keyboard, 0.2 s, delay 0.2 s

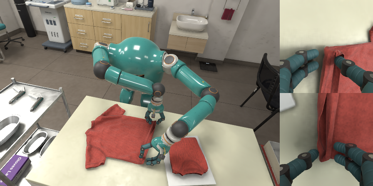R 125 755 639, 2 100 -4, -98 3 22, 25, tips 0 -22 146, 12 20 147, -12 21 147. L 67 751 404, -56 81 -14, -81 -51 28, 26, tips 0 22 146, 12 -21 147, -12 -21 147. Base. Camera 1545, 3 64 76, 100 -5 0

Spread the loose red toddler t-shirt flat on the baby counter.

R> d18 r10 s5 z7 thumb 0 -3 0 index 0 4 0 middle 0 3 0 L> d19 r11 s4 l1 z7 thumb 0 4 0 index 0 -4 0 middle 0 -4 0
